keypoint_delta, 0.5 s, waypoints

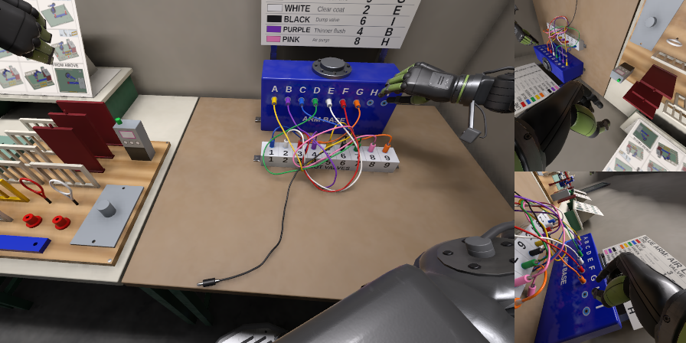R 340 330 549, -31 67 67, -86 -50 11, 5, tips 15 32 124, 16 61 126, 6 43 72, -10 40 63, -22 40 56. L -406 172 438, -37 59 72, -84 -54 1, 14, tips 15 -26 124, 15 -68 126, 6 -43 74, -10 -40 66, -21 -39 60. Base. Head -26 49. Camera 505, 0 75 66, 100 0 0

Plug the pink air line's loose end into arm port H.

R446458520487555387475547413t500494500i499508500m500501502r500500503l501499503 L500500501504504500496499500t501501500i500500500m500500500r500500500l500500500 E501500
